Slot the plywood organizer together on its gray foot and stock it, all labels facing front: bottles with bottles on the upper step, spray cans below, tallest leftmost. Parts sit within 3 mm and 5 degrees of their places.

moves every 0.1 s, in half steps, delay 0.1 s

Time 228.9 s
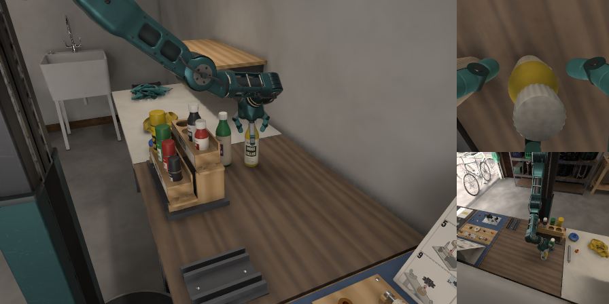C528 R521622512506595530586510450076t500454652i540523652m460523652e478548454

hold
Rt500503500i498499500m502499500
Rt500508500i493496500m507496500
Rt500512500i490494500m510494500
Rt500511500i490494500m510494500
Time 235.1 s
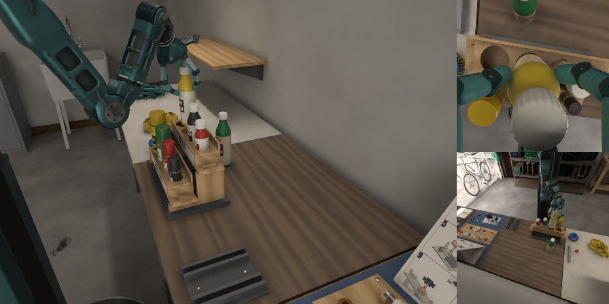C528 R465571492527596511506510401048t500468652i529516652m472516651e421568438

R500522500i474482486m526484487
R500516500i474482486m526484487
R498514500i474482486m526484487
R498512500i474482486m526484487
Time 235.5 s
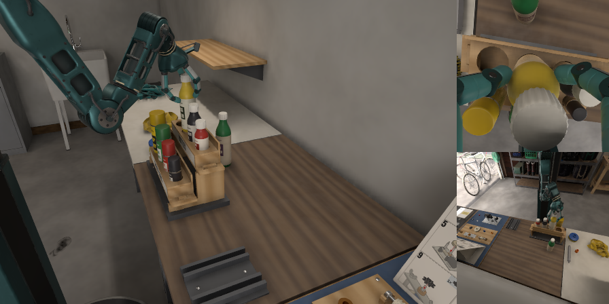C528 R465576492527595512506511401048t500468652i529516652m472516651e417570435

R500512498i474481486m526484487
R500514498i474481486m526484487
R500520500i474481486m525484487
R498528500i474481486m525484487
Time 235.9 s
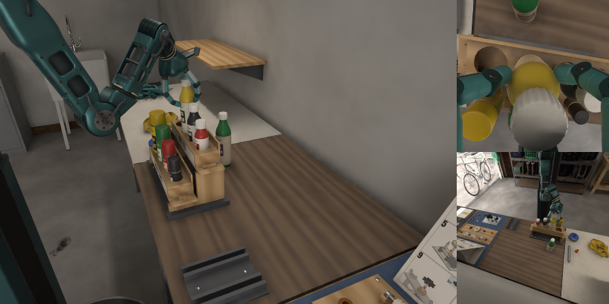C528 R465581492527595512506511401048t500468652i529516652m472516651e415572433

R498534500i474481486m525484487
R498530498i474481486m525484487
R500522498i474481486m525484487
Ri474481486m525484487
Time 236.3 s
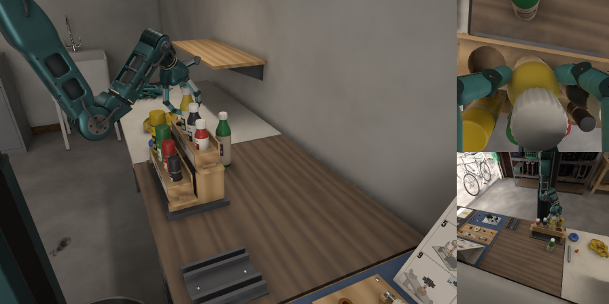C528 R465587492527595512506511401048t500468652i529516652m472516651e412573430

Ri474481486m525484488
R500504500i474481486m525484488
R500504500i474481486m525484488
R500506500t500516494i481486491m518489492
Rt500505499i494496499m506497499
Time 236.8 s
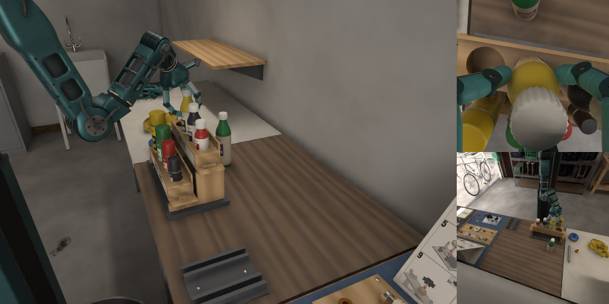C528 R465588492528595512506511401048t500468652i529517652m472516651e412573430

Rt500499500i501500500m499500500
Rt500499500
R500500500t500498500i501501500m498501500
R500480500t500498500i501501500m498501500
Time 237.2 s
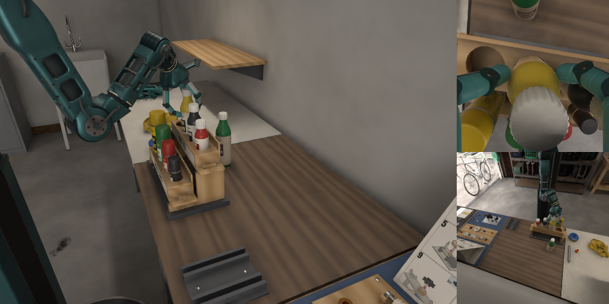C528 R465588492528595512506511401052t500466652i531518652m471517651e412573430

R500452500t500494500i505503500m494503500
R500426498t500490500i508505500m492505501
R500406500t500492500
R505394505502500500500
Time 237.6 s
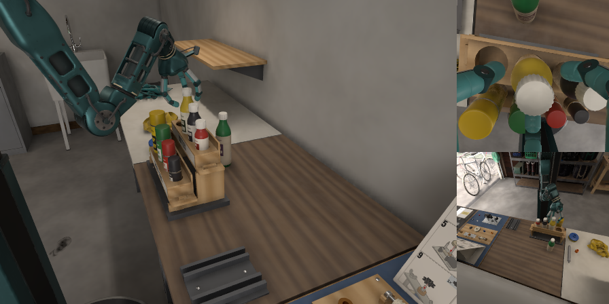C528 R465576492528595512506511401066t500458652i536521652m465520652e416571434

R515398513502498500500m498501500
R545432532498492502500
R574472550493486504500
R591510555489480504500
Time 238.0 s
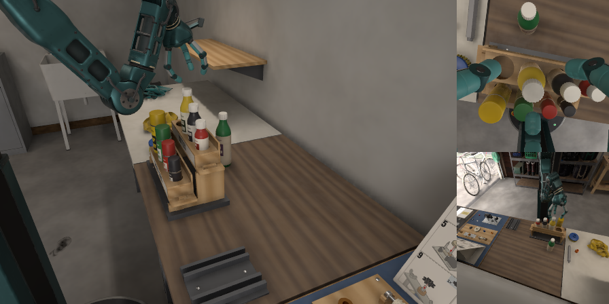C528 R472558497527595513510511401072t500456652i539522652m462522652e430562446

R590540551489476506500
R574570542492476510500
R554590536494476511500
R539596531498478511500
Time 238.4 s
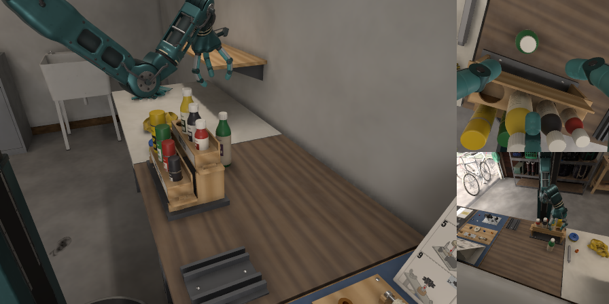C528 R489569507518598509527504404073t500456652i539523652m462522652e441552451

R528590527502482508500
R516574517503490504500
R508554509502496502500
R502530502
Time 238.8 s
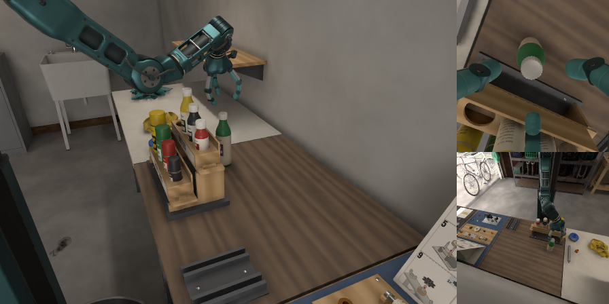C528 R494586512511599510537505407073t500456652i539523652m462522652e444549451

hold
hold
hold
R498524500t500496500i503502500m497502500
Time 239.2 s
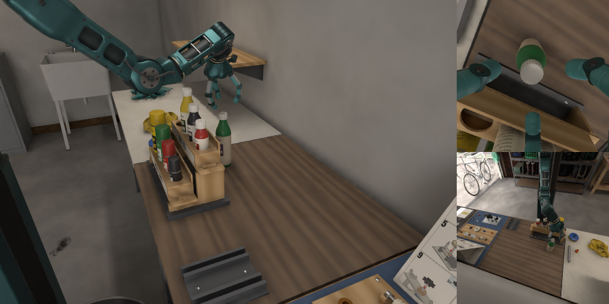C528 R494588512511599510537505407073t500456652i539523652m462522652e444550451

R498550500
R498576498m497502500
R500590498502500498500
R500592498
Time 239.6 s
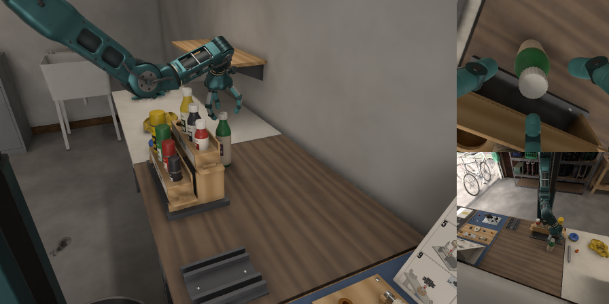C528 R494601512511599510537505407079t500452652i542524652m459524652e442552450

R500582500
R500562500
R500544500
R500524500
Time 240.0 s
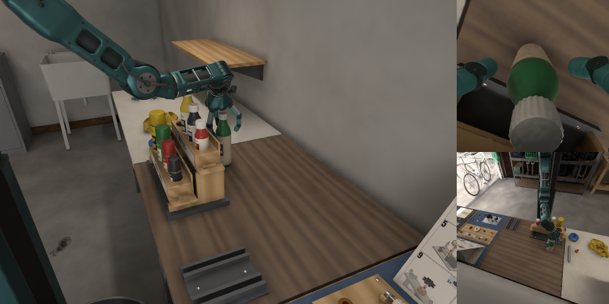C528 R494617512512599511537506407080t500452652i542524652m458524652e442553449

hold
hold
Rt500503500i498499500m502499500
Rt500508500i493496500m507496500
Rt500512500i490494500m510494500
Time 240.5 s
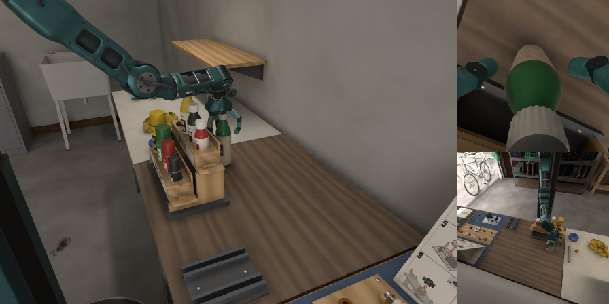C528 R494619512512599511537506407078t500453652i541524652m459524652e442552450

Rt500511500i490494500m510494500
hold
Rt500506499i492495498m508495498
Rt500514496i482490494m518490494
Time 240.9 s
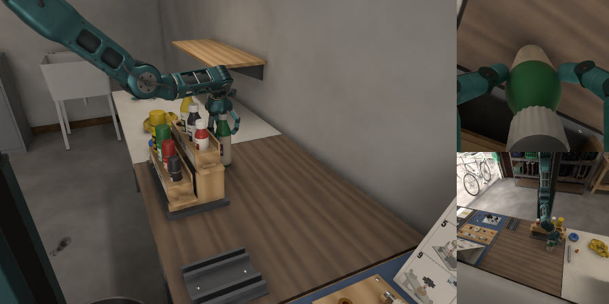C528 R494619512512599511537506407052t500466652i530517652m470517652e442552450

Rt500522492i472484487m528484487
R500496500t500523491i471483486m528484486
R500476500i473484487
R500452502t500521492i474485488m526485488
R495424505502502498500t500520492i475485488m525486488
R487402509501506496500
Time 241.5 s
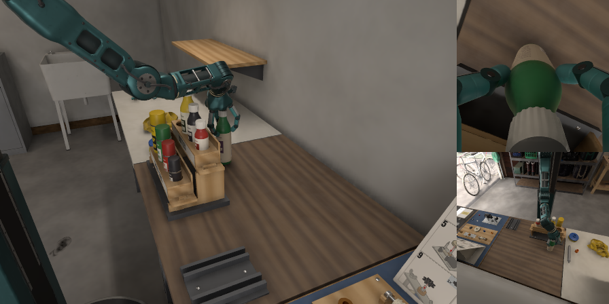C528 R494614512512599511537506407051t500466652i530517652m471517652e441553449

R477390515501508496500t500519493i475485489m524486489
R465388519503510495500i475485489
R455392517503510493500i475485489
R448394515503512493500i476485489
